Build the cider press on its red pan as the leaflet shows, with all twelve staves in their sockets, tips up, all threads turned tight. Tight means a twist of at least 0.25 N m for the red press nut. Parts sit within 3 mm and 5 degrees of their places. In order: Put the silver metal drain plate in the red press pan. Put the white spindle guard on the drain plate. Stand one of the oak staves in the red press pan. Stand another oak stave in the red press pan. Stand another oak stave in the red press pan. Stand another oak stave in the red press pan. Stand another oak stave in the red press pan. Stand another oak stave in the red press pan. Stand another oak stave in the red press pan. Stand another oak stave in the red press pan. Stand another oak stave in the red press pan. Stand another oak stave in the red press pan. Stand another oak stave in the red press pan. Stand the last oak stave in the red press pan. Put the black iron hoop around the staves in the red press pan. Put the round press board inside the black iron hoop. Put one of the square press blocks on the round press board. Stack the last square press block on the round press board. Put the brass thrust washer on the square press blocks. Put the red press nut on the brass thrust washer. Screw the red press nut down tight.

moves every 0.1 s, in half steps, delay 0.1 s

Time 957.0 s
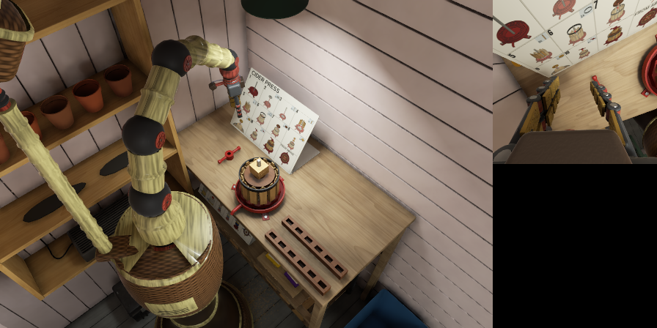C553 R475809565508599509531507405058e438677477

R461528624503448490500
R462528622504448489500
R462528616504450489500
R465524606503454490500
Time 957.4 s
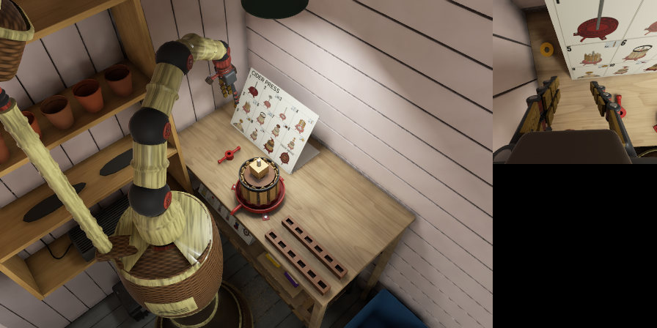C553 R468815590511599513563503423058e436690493

R472518581504464493500
R480512557504474495500
R490504531503484497500
R495498515503490499500
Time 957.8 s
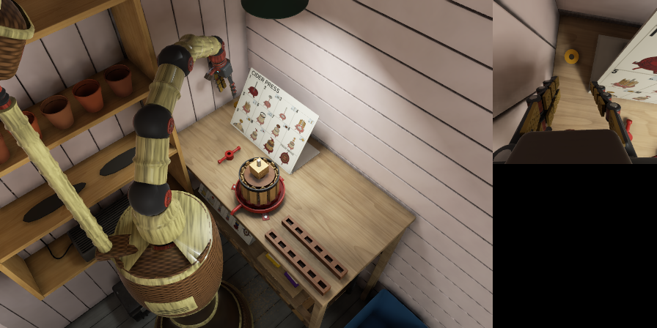C553 R463819606512598515579500439058e434701503

R496498505503496499500
hold
hold
hold
